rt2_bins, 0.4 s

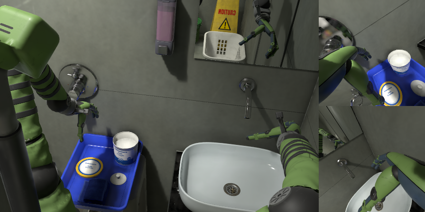R 727 -16 1118, 12 78 -61, 98 -17 -3, 118, tips 15 -28 141, 23 110 144, 6 110 144. L 367 541 915, 11 -2 -99, -79 -61 -7, 118, tips 16 18 143, 24 -122 140, 6 -124 144. Camera -119 -510 1877, 51 63 -59, 80 -60 4

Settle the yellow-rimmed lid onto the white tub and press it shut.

0 128 128 128 128 128 128 0 128 128 128 128 128 128 128 128 128 117 121 59 131 143 92 0 128 128 128 128 128 128 128 128 128
